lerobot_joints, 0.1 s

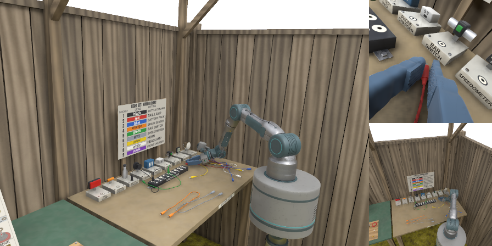R joints 34 70 86 105 60 17, 716 -205 861, 80 47 -37, 55 -83 12, 11. Torso joints 257. Base. Camera -196 1503 1619, 48 -85 -23, -87 -50 5
{"j1.pos": 33.5, "j2.pos": 70.3, "j3.pos": 86.1, "j4.pos": 105.2, "j5.pos": 60.2, "j6.pos": 17.0, "grip.pos": 12, "t1.pos": 257.2, "forward.pos": 0.0, "left.pos": 0.0, "turn_left.pos": 0.0}

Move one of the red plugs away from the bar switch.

{"j1.pos": 33.6, "j2.pos": 67.7, "j3.pos": 88.3, "j4.pos": 104.3, "j5.pos": 60.1, "j6.pos": 17.3, "grip.pos": 10, "t1.pos": 257.3, "forward.pos": -0.1, "left.pos": 0.1, "turn_left.pos": 0.0}
